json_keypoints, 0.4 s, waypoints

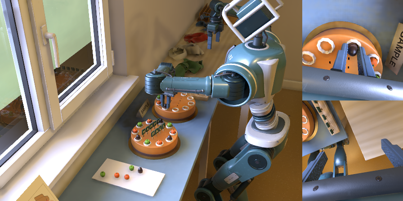R 339 -319 304, 0 0 -100, 0 -100 0, 110. L 435 63 80, 1 -1 -100, 100 0 1, 21. Base. Camera -308 1497 1070, 43 -74 -51, -87 -50 -1
{"right": {"points": [338.5, -319.0, 424.2, 338.5, -254.0, 304.2, 338.5, -384.0, 304.2]}, "left": {"points": [434.7, 64.2, 199.6, 455.7, 63.3, 79.7, 415.0, 63.2, 79.5]}, "base": [0.0, 0.0, 0.000]}

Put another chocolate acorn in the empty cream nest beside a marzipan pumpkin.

{"right": {"points": [338.5, -319.0, 424.2, 338.4, -254.0, 304.2, 338.4, -384.0, 304.2]}, "left": {"points": [435.1, 64.1, 197.1, 463.7, 63.3, 77.3, 408.0, 63.1, 76.9]}}
